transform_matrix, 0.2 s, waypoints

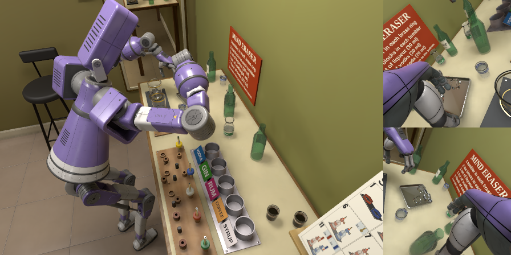R 429 -200 270, 1 0 -100, 94 33 1, 96, tips 15 -12 123, 21 106 124, 4 107 125, -13 107 122. L 520 95 166, 0 0 -100, -48 88 0, 52, tips 15 -13 125, 24 -81 125, 7 -81 126, -10 -41 66. Base. Camera -255 -922 956, 49 54 -69, 71 -70 -4
right matrix: -0.333 0.943 0.006 0.429 0.943 0.333 -0.002 -0.200 -0.004 0.005 -1.000 0.270; gripper: 0.096; thumb: 0.015 -0.012 0.123; index: 0.021 0.106 0.124; middle: 0.004 0.107 0.125; ring: -0.013 0.107 0.122
left matrix: -0.877 -0.480 -0.001 0.520 -0.480 0.877 -0.003 0.095 0.003 -0.002 -1.000 0.166; gripper: 0.052; thumb: 0.015 -0.013 0.125; index: 0.024 -0.081 0.125; middle: 0.007 -0.081 0.126; ring: -0.010 -0.041 0.066
base: 0.000 0.000 0.000

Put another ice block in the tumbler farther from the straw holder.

right matrix: -0.327 0.945 0.004 0.429 0.945 0.327 -0.001 -0.199 -0.002 0.003 -1.000 0.270; thumb: 0.015 -0.012 0.124
left matrix: -0.985 -0.174 0.002 0.571 -0.174 0.985 0.000 0.014 -0.002 0.000 -1.000 0.144; index: 0.024 -0.080 0.125; ring: -0.010 -0.041 0.065
base: 0.000 0.000 -0.001
